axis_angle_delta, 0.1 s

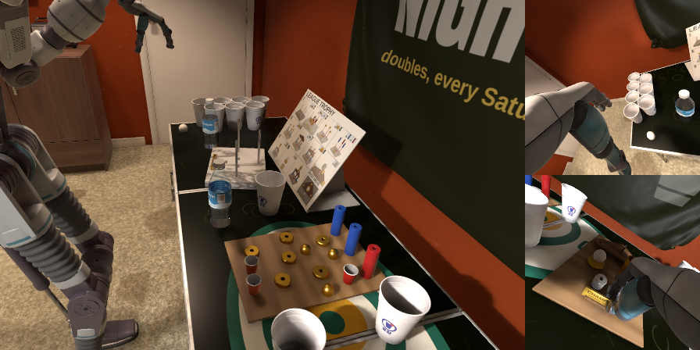R 442 -823 44, 2 1 -100, 100 -4 2, 0, tips 21 49 153, 34 68 155, 9 68 154. L 314 581 375, 2 2 -100, -87 -50 -3, 119, tips 21 14 152, 30 -130 154, 6 -130 154. Base. Camera 333 -846 624, 26 81 -52, 96 -28 5

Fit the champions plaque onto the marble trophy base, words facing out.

right position: 0.0 0.0 0.2; rotation: -0.88 0.36 0.31 0.2; thumb: 0.3 2.3 -0.9; index: -0.3 -1.6 -0.7; middle: -0.1 -1.0 -0.5
left position: 0.0 0.0 0.0; rotation: -0.36 0.68 -0.64 0.2
base: 0.0 0.0 0.0
